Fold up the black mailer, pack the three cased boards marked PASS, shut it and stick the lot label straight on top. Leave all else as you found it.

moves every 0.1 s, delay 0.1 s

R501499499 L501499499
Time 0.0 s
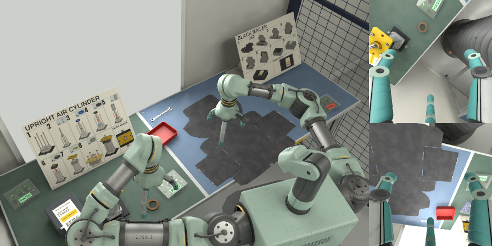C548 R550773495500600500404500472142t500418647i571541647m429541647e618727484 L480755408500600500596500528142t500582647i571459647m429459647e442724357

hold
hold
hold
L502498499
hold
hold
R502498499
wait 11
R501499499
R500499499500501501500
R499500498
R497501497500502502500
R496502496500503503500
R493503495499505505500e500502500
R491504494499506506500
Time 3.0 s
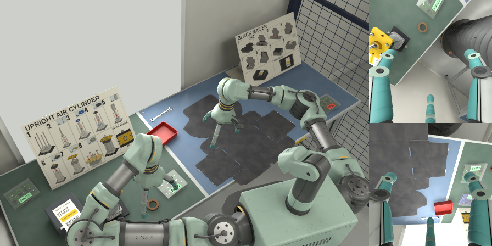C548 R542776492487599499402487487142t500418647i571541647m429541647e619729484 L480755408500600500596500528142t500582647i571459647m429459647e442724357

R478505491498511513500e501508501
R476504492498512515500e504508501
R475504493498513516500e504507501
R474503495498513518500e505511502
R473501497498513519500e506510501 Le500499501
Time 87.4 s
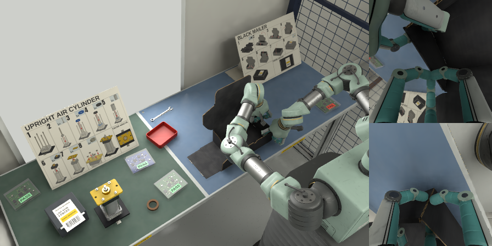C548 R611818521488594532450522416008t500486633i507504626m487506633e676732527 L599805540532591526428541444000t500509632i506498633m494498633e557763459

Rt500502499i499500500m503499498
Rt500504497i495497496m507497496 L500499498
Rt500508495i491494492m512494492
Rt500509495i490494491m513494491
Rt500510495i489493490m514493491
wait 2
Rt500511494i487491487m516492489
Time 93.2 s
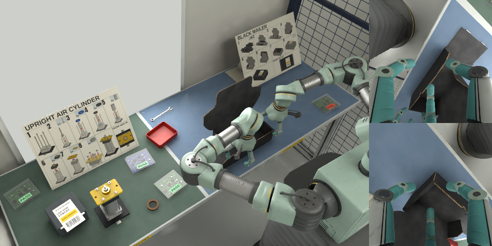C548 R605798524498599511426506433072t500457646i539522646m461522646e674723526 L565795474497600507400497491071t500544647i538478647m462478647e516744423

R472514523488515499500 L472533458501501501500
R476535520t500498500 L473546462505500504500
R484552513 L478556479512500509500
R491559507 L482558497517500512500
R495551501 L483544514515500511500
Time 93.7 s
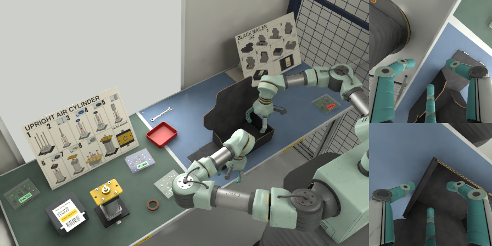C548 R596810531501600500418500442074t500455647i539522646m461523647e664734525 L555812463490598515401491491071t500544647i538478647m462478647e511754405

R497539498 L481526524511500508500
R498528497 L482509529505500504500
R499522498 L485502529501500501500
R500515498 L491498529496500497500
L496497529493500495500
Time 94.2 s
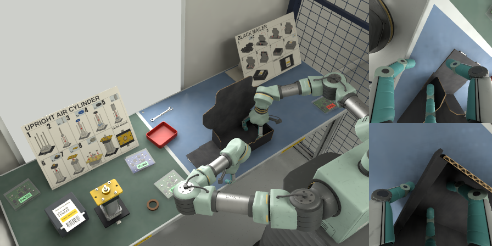C548 R594821531499600500418499442073t500455647i539521645m461521646e662742524 L548818474485596522401487490071t500544647i538478647m464478647e512758406

L502496533489500492500
Ri500502502m500502501 L507495535487500491500m498500500
Ri500503502m500503501 L514494534485500490500m497500500
L520494530484500489500
Rt500501500i499504503 L526494524485500489500m497499500
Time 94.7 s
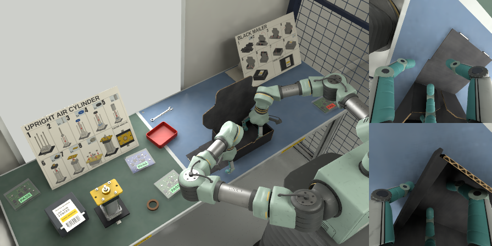C548 R594821531498600500418498442073t500454647i540521645m462521646e662742524 L552817485498600504400498492071t500544647i538478647m462479647e517756421

Rm499504502 L530495518486500490500
Ri499504503 L531496511490500493500
Rt500501500i499504503m499504502 L531497505493500495500
Ri499505503m499505502 L528499498
Rt500502500 L522498495m500498500
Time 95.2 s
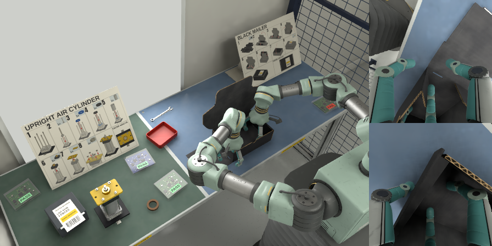C548 R594821531498600499418498442073t500455647i539521646m462521646e662742524 L563816488506600492401505491072t500544647i538478647m460479647e524756432

L502491497502500501500
Ri499505502 L481482501504500503500
Rt500501500m498505501 L464470498507500505500m501498500
Ri499505502 L459461492507500505500m502499500
Rm498505501 L462457486506500504500
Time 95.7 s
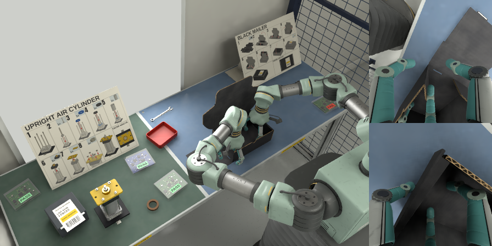C548 R594821531499600499418498442073t500455647i539522647m462522647e662742524 L555807487502600499400501492072t500544647i538478647m461477647e520751428

L469459485m501501500
Ri499506502 L480471489
Rm498506501
L496493498
Rt500500499
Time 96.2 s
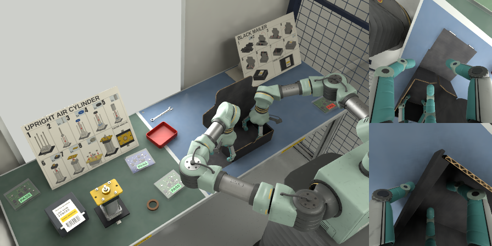C548 R594821531499600499418498443073t500456647i539522647m461522647e662742524 L549799484500600501400500492072t500544647i538478647m462478647e516744421

Rt500500499
Rt500499500
hold
Ri499507502m497506501
Ri499507501 L500500501
L500500502
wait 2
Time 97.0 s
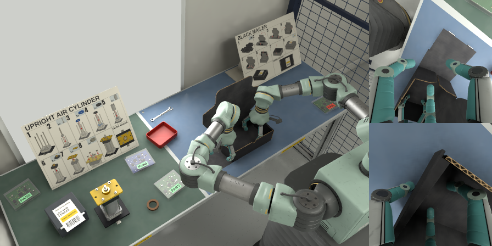C548 R594821531499600499418498442074t500455646i539522646m461522646e662742524 L549798484500600501400500492072t500544647i538478647m462478647e516744422

hold
L488505502500491498500t500496495i497502495m504502496
L475511504501483495500t500491491i490506486m510506486
Ri499507502m497506501 L463517505502475493500t500489488i490506487m510506487
Rm497506501 L459520505503472492500t500491492i497502498m503502497
L457522504503471492500t500494498i494503500m506503500
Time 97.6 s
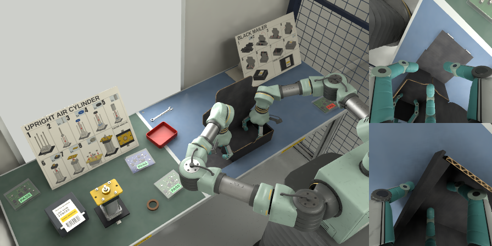C548 R594821531499600499418498442074t500455646i539522646m461522646e662742524 L542802486505600502403505475049t500534636i528484634m472484635e514748418

L459525504503472493500t500504503i498501498m502501498
L463529501502477494500t500503499i499501496
L470534498502485496500t500499496i500500497
L478538495501492498500
Rm496506501 L484539494
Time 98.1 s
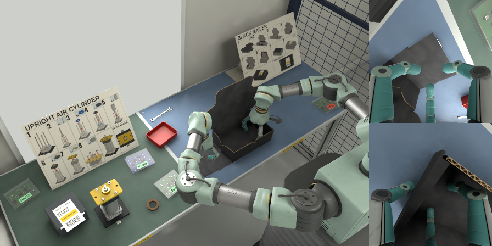C548 R594821531499600499418498442074t500455647i539522646m461522646e662742524 L527814486512599508417515446045t500531633i526485633m474485633e513757411

L490535495
L495528497
L500518500
L505509503
L507503505
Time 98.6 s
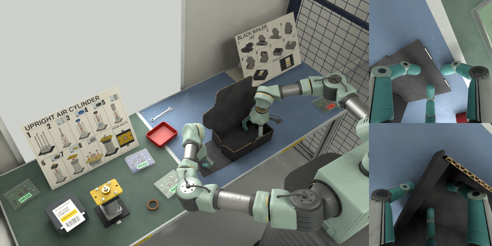C548 R594821531499600499418499442074t500455647i539522646m461522646e662742524 L524824485512599508417515446044t500530633i526485633m474485633e515762410

L508500505
L506498503
Rm496507502 L504494502
L502491501
L502488501
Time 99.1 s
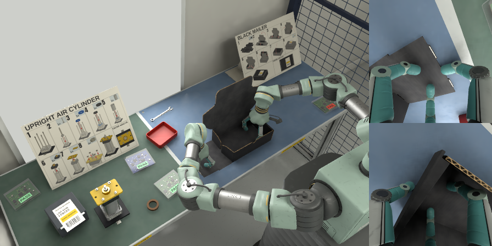C548 R594821531499600499418499442074t500455647i539522646m461522646e662742524 L526824486512599508417514446045t500532633i526485633m474485633e515762411

L503486501
Ri500508502 L504483502501500498500t500497499
L505481504502500497500
L507479505503500495500
L510478507503500495500t500495498
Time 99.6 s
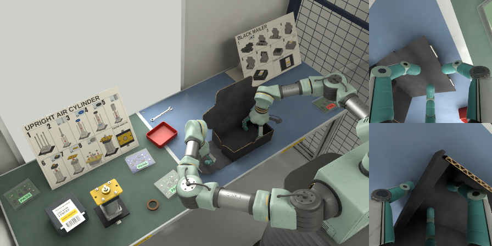C548 R594821531499600499418499442074t500455647i539522646m461522647e662742524 L527818487513599509418516446046t500533634i526485633m474485633e514759411

L513477508504500494500t500494498
L517478510504500494500
Rm495507501 L519480512504500494500t500492497
L521483514503500495500
L521485513502500496500t500496500i505497504m496498504
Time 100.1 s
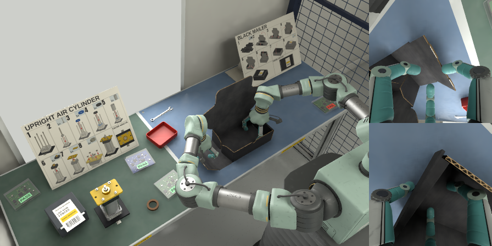C548 R594821531499600499418499442074t500455647i539522647m461522647e662742524 L531810490520597514419524446045t500531632i526485633m474485633e514757412

L510483506t500503511i509495511m491495511
L497481497500500499500t500514517i509495511m491495511
Rm495507501 L485488490i507496508m493496508
L480500486t500510506
L479514487t500503500
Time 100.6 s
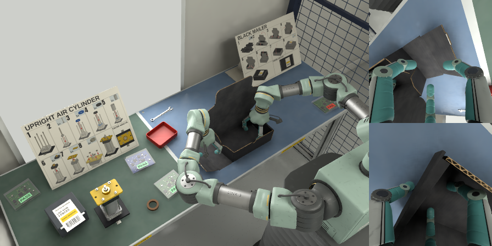C548 R595821531499600499418498442074t500455647i539523647m461523647e662742524 L533804490522596515420527447067t500541647i536479645m463479645e513755411

L483526489t500501498
L488536492501500500500
L495539497501500499500
L507531505501500498500
L519520513502500498500
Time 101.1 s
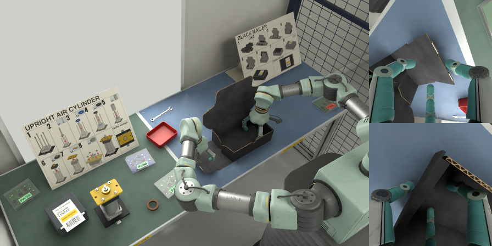C548 R595821531499600499418499442074t500455647i539523647m461523647e662742524 L527815487523596516420528447070t500543646i537479645m463478646e513761408

L529508519502500497500
L533501521503500496500
L527494518504500495500
L518487512504500495500
L511478507504500495500
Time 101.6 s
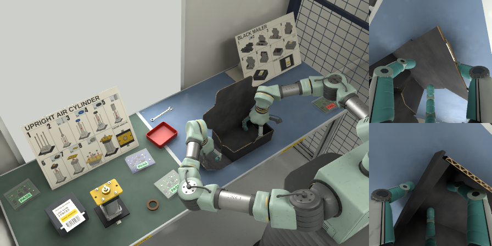C548 R595821531499600499418498442074t500455647i539523647m461523647e662742524 L538817494528594519422534448070t500543646i537479645m463478646e516765412

L509469505503500495500
Ri501508502 L512463507502500496500
L516460510t500500499
L521462514
L525466516499500501500
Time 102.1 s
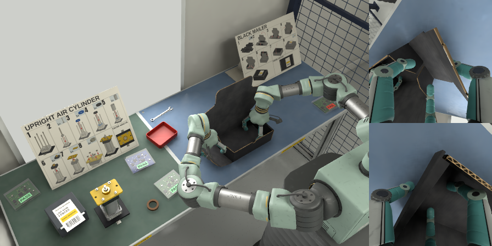C548 R595821531499600499418499442074t500455647i539523647m461523647e662742524 L543804497532592522423539449071t500545645i537479645m463478646e516760415

L529472519497500504500
Rm494507501 L532477521496500506500t500497500
L534483522495500507500
L533489522495500508500t500496500
L529495519495500507500
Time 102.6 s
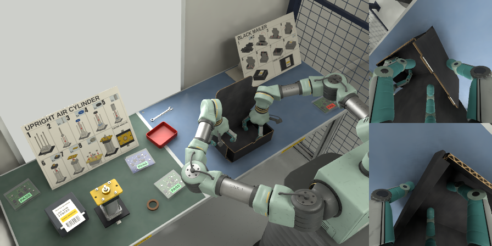C548 R595821531499600499418499442074t500455647i539523647m461523647e662742524 L554796505526595518421531447071t500544645i537479645m463478646e520753428

L524500516496500507500
L519503513496500506500
L515504510497500505500
L511499507498500504500t500498500
L508493505
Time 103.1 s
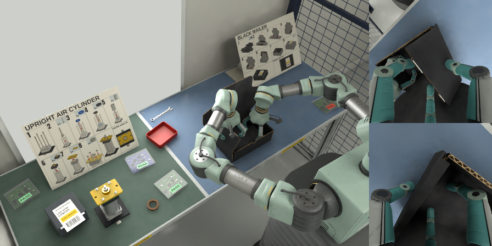C548 R595821531499600499418498442074t500455647i539523647m461523647e662742524 L561796509519597513419523446069t500542645i537479645m463478646e526750437

L505480503499500502500t500499500
Rm494506500 L501468501
L498455499498500502500t500499500
Ri502507501 L496450497498500502500t500500499
Rm495505501 L497460497t500501500
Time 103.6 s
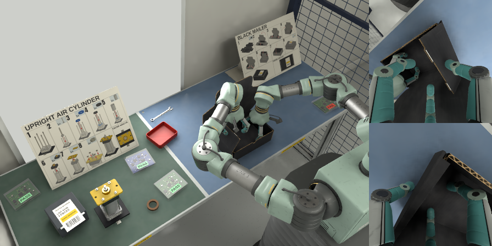C548 R595821531499600499418498442075t500455647i539523647m460524646e662742524 L562786510516598511418519446069t500542645i537479645m463478646e527741440

Rm496504501
Ri502507502m496504502 L500490499
hold
hold
R501511498m496503502
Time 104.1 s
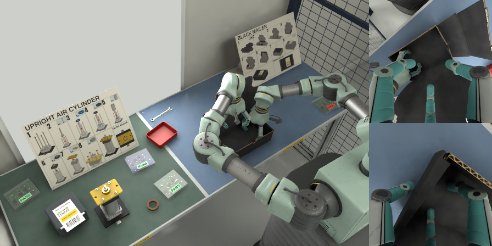C548 R594821531499600499418498442075t500455647i539523646m460524646e662742524 L562778510515598510418518446070t500543645i537479645m463478646e527737440

L496500498t500503501i503498501m497499501
Rm497503502 L480501486499500501500
L460503473499500502500t500503501i502499501m498499501
L444505462498500502500
R501511497501501498500 L436506457498500502500
Ri501507502m496502501 L434509455
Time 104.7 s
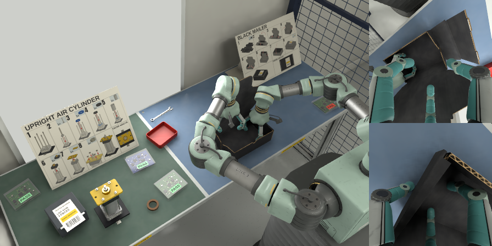C548 R594821531498600500418498442075t500455647i540522646m461523647e662742524 L548780500513599509418516445076t500546647i540477646m460477647e520736430

L435512456
L440518459
Rm497502501 L447524464500500500500
Ri501508502 L458534472501500499500
L470543480502500497500
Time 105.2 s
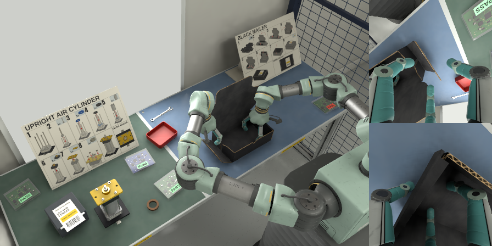C548 R594821531499600499418499442075t500455647i539522646m460523647e662742524 L527786486513599509418515445076t500546647i540477647m460477647e511739411

Ri502509502 L480552486503500496500
L488553492503500495500e500538484
Rm498502501 L501542500504500495500
L513527509503500495500
L525507517503500496500
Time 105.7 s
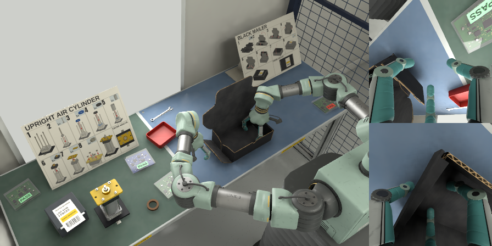C548 R594821531499600499418499442075t500455647i539522647m460523647e662742524 L521804482518598512419522446076t500546647i540477647m460477647e511752405

Ri502510502 L532492521503500497500
L535482523503500496500
L535478523504500494500
Rm498501501 L535478523505500492500
L535481523506500490500
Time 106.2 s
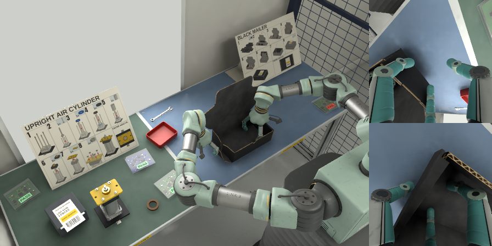C548 R594821531499600499418498442075t500455647i539522647m460523647e662742524 L533801490524596516420529447076t500546647i540477647m460477647e513753412

L535486523507500489500
Ri502511502m499501501 L535492523507500489500
L535498522508500489500m500499500
L534503522508500489500m501500500
L531509520507500490500t500496499i494503499m506503499
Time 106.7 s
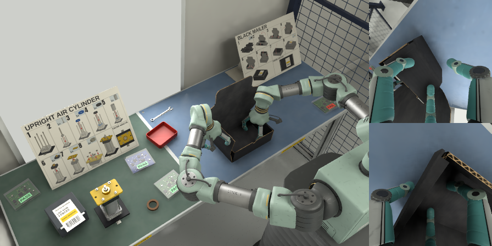C548 R594821531499600499418498442075t500455647i539522647m461523647e662742524 L548797500538589526426546451075t500546647i540477647m460478647e516758417

L528513519t500491499i489506498m511506498
L523516516501500499500t500486498i483509497m517509497
Rm499500501 L520518513496500506500t500490498i488506497m512506496
L515520509492500512500t500492498i491505497m510505496
L510520506489500516500t500498499i498501499m502501498
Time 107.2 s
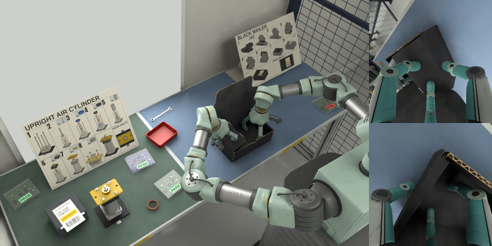C548 R594821531499600499418499442075t500455647i539522647m460523647e662742524 L557802506539588526426547451042t500532644i525486643m477487642e520762423

Ri502512501 L505519505490500516500t500501499i500499500m499499500
L502519505491500514500t500504500i505497501m493496501
Rm500500501 L500518505492500513500
L498517504492500512500t500501499i504498500m496498500
L497516503492499512500t500498499i501500500
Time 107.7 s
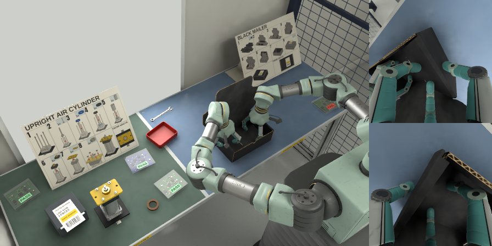C548 R594821531499600499418498442075t500455647i539522646m461523647e662742524 L557808507523596516420528447051t500537644i527483643m473484642e524758432

L495516502493499512500t500497499i499502499m502501499
Rm500499500 L495516501493499511500t500496498i497503498m503502498
L494516501493500511500t500496498i496503498m504503498
L494513500495500510500t500496498i495504498m504503498
Ri501512502 L494510500497500509500t500496497i495504496m504504497
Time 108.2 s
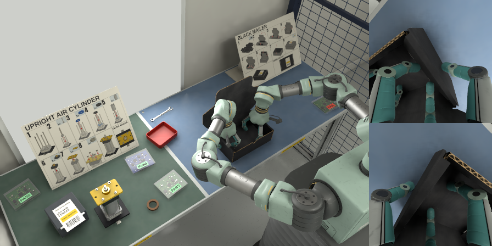C548 R594821531499600499418498442075t500455647i539523646m460524646e662742524 L555815508508600506417510445043t500532641i525485641m476485640e528756438

Rm501498501 L493507499500500507500t500496497i495504496m504503497
L493506499501500506500i495504497m504503497
R501511498 Lt500497498i495504495m505504495
Lt500493493i490507487m509506488
Rm501497501 Lt500491489i491507488m509507489
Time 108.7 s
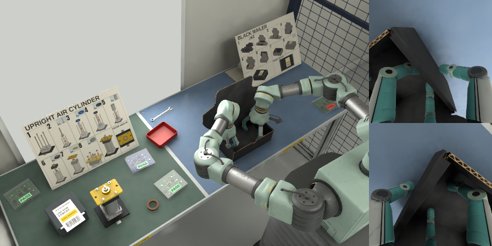C548 R594821531499600499418498442075t500455647i539523647m460524646e662742524 L553817508500600506417504445033t500526638i520486636m481487636e529756439

L498501498500500501500i494506492
Ri501508501m501497501 Lt500488495i492507498m508507498
Ri501507501 Li494507499m506507499
Rm501496501 Lt500488497i493507498m507507498
Ri501506502 L499501499t500490496i496507498m504507498
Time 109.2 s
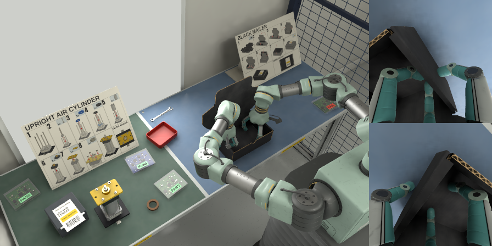C548 R594821531498600499419498442076t500455647i539525646m461523647e662742524 L553817508499600506417503445020t500522634i512488630m488489631e529756438

R500500500500500500500i501505502 L500500500500500500500t500492496i498506498m503506498
L500500500i498506499
R500500500i502505502 Lm502506498
Ri501504501
hold
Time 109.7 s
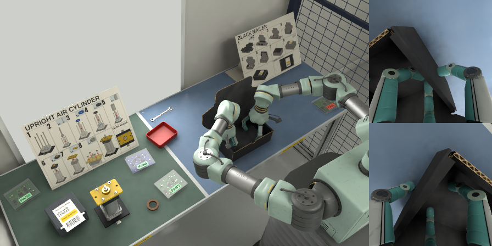C548 R594820531498600498419497442075t500455647i540526648m462520647e662742524 L553817508500600506417503445020t500522634i512488631m489489631e528756438

Ri500502500 Lt500493496i499505499m501505499
R502505498502501499500i500501500m499500500 L499501498500500501500t500494497i501504500m499504500
R504510498503501498500i500501499m499501499 L498503496499500503500
R504512498i500500499 L498504496499499504500t500491496i498506498m502506498
R504512498502501498500m500502500 L498505497t500489494i495508496m506508495
R504511499i500498501m500501500 Lt500488493i494509495m507509494
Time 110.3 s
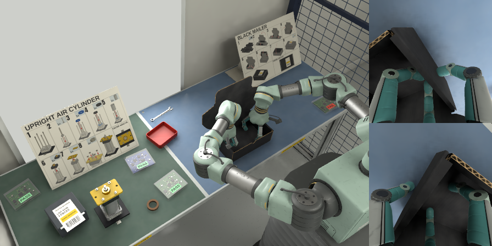C548 R594821531499600500418499443076t500455647i539526646m460521646e662742524 L553817508496600506417501445020t500521634i511488630m488488631e529755439

L497505498
Ri500497502m501501501 L497505499
Ri500496502 L497505499t500489494
Ri500495502m501502501
hold
Ri501494502
Ri501493502m502502501
Ri501492502
hold
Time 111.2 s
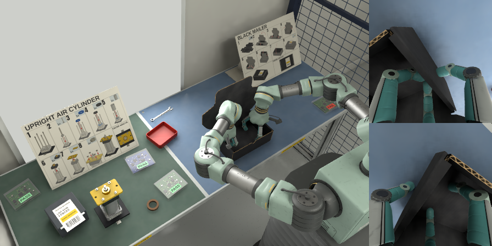C548 R594821531499600499417498444075t500455647i539525646m461521646e662742524 L553818508496600506417500444019t500520633i510487629m490487630e529755439

Ri500491502m502503501
hold
Ri500490502 Li494507496m507507496
Rm502504501 L498505500t500492495i496505497m504506497
Ri500490502 L499506502500501500500t500500498i505501501m496501501
Ri500490502 L500506503t500509501i513497503m487497503
Ri500490501 Lt500511502i516496504m484496504
Ri501490501m501505501 L501506502t500510502i516496504m484496504
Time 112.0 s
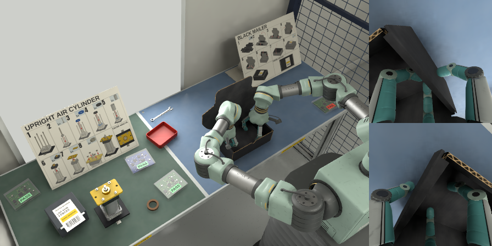C548 R594821531499600499417498444074t500455647i539524647m462521647e662742524 L552819509496600506416500445034t500527633i518484631m482484631e529756439

Ri500490501 L502507503t500504500i512498502m487498502
Ri500490501 L503509503t500500499i509501502m491501501
Ri500489501 L502510503i507503501m499502500
Rm500506501 L501508502i504504500
Rm499506501 Li502504500m504502500
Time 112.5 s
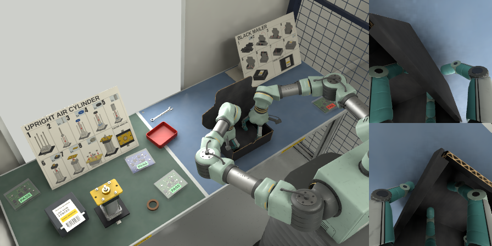C548 R594821531499600499417498444074t500455647i539523647m462522647e662742524 L553822509496600506416500445049t500530633i531483633m472484633e531758440

Li500504500
Ri499489500 Li499504500m502502499
L500501500i497504500
Lt500498500i493504500m505503500
hold
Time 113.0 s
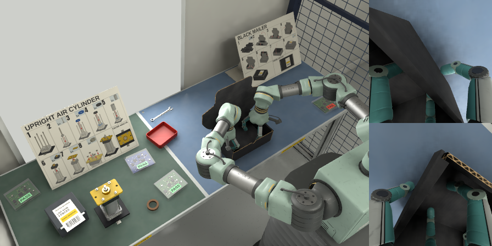C548 R594821531498600499417498444074t500455647i539521647m462523647e662742524 L553823510496600506416500445044t500529633i529484634m476485633e531759440

Rm499505500 Li494503499
Lt500493500i497502499m505504500
Lt500498499
Ri500492501m499504501 L500500499499500500500t500499499m505505499
Lt500500499i502499500
Ri500493501 Li501499500m502504498
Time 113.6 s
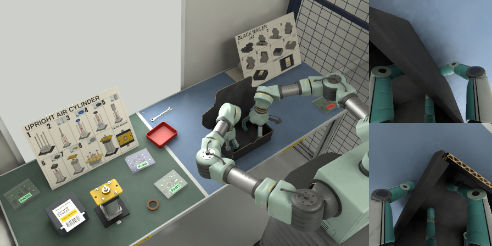C548 R594821531499600499417498444074t500455647i539521646m461523646e662742524 L553823510496600506416500445040t500528633i527484634m479485634e531759441

Lt500491496i490506495m512510492
Rm498504501 Lt500484491i479512487m521515483
Ri500494501 Lt500480488i475515482m525518477
L500498499i479513484m518516483
Rm498504501 L501496500t500480490i482511484m510512494
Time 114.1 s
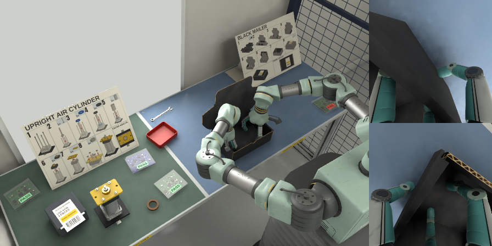C548 R594821531499600499417499444073t500454647i539519646m462522646e662742524 L552824509496600506417500445008t500518629i511496624m497496621e531759440

Rt500501500i499497501 L502496500t500483492i489505493m509508498
Ri499498502 L501497500t500482490i488505493m510509495
L501498500t500481488i488506493m513511489
Ri499498502 L500499499t500480486i486508490m515512486
Ri500499502 L499500499t500480486
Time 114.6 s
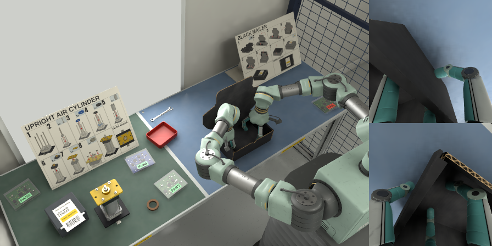C548 R594821531499600499418499443073t500455647i539520646m461523646e662742524 L551823509496600506417500445006t500516632i510495626m497495626e530758440

L499500499m516513484
Ri500499502m498504502 L498500498
Ri500500502
Lt500481486i485509488m516514482
Ri500500502
Ri500500502m498503501
